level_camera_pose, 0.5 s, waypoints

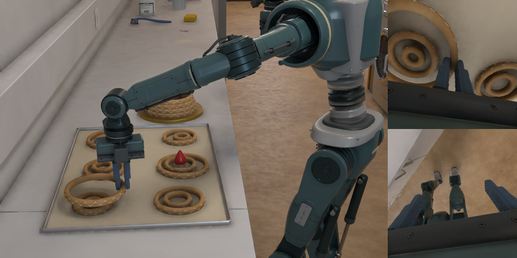R 266 468 1968, 0 100 0, 57 0 82, 110. L -184 643 1259, 0 100 0, 98 0 20, 11. Base. Camera 689, -1 37 93, 100 1 0
R566617742500600500557500582110 L454661565500600500598500520011 B500500500

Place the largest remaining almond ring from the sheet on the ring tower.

L462650609500600500596500473009
